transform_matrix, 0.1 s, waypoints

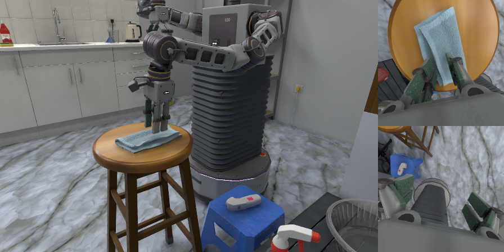R 508 5 1001, 0 0 -100, 0 -100 0, 112. L 757 389 783, 2 -16 -99, 5 -99 16, 33. Camera 1088 996 1052, -56 -74 -38, -80 60 1
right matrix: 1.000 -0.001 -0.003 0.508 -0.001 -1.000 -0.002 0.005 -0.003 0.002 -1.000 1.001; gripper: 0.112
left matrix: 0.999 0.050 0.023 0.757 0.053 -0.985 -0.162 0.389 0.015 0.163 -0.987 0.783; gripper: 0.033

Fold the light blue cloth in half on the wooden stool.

right matrix: 1.000 0.000 -0.001 0.508 0.000 -1.000 -0.001 0.006 -0.001 0.001 -1.000 1.001
left matrix: 0.997 0.078 -0.002 0.757 0.078 -0.997 -0.024 0.389 -0.004 0.024 -1.000 0.775; gripper: 0.030
